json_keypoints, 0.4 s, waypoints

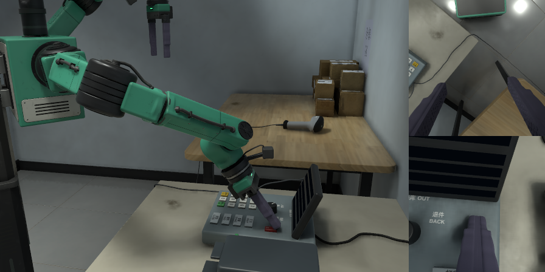R 427 -540 61, 40 -41 -82, -71 -70 0, 0. L 387 -54 422, 0 0 -100, 0 100 0, 80. Camera -109 -1101 513, 50 81 -30, 85 -53 -2
{"right": {"points": [378.7, -490.3, 159.1, 434.3, -532.7, 61.1, 420.1, -546.8, 61.1]}, "left": {"points": [387.4, -53.9, 541.9, 387.2, -3.8, 422.0, 387.3, -103.8, 421.9]}}

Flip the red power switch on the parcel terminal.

{"right": {"points": [378.9, -489.6, 163.6, 434.0, -531.5, 65.1, 419.8, -545.6, 65.1]}, "left": {"points": [387.5, -54.4, 541.9, 387.1, -4.2, 422.0, 387.3, -104.2, 421.8]}}
